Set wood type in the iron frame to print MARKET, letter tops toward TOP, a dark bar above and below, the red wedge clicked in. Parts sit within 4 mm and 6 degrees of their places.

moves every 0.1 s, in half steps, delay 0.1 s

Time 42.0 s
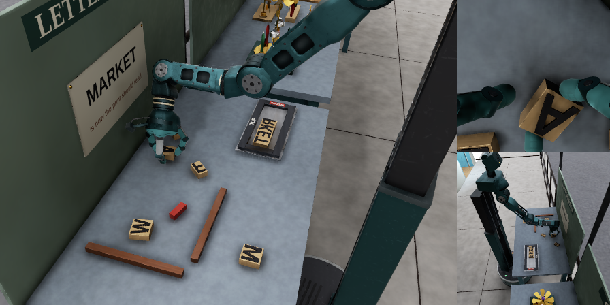C540 R462698477499600500510500600049t500472650i531518652m469518652e525631470

R518458576520436522500
R494490598531430534500
R491506603540422532500
R502508598546418522500
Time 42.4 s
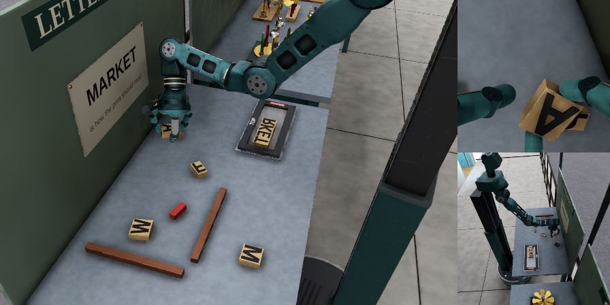C540 R464691494479597511466482592049t500472650i531518652m469518652e528632474

R520506588548414511500
R537504578547410499500
R557502567542410486500
R573500559537412475500
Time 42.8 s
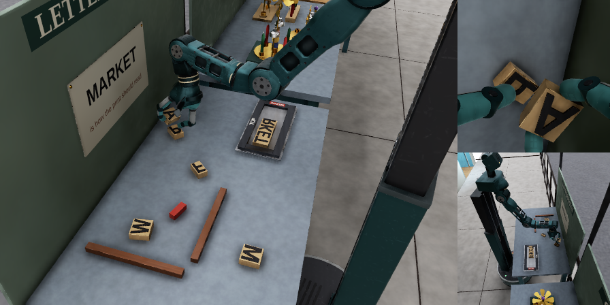C540 R468692512462590522423456546049t500472650i531518652m469518652e534635473

R591500547529416465500
R607502537521420456500
R624502520509426453500
R637502507501434451500
